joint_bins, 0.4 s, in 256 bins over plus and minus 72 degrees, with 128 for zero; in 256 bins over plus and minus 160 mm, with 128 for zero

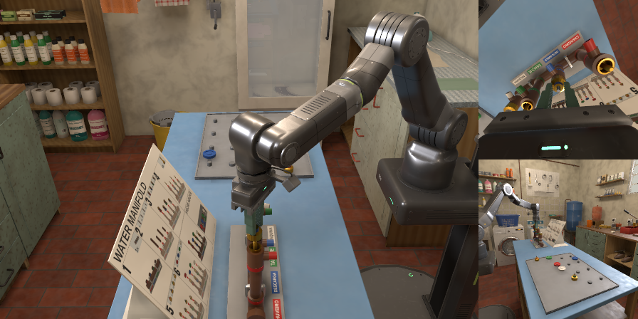R joints -41 51 51 0 77 -110, 593 372 191, 0 -1 -100, 49 87 -1, 23. Torso joints 496. Base. Camera 602 1077 791, 2 -85 -52, -100 -1 -3

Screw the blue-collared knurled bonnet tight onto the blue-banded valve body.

128 129 129 128 125 96 52 128 128 128 128
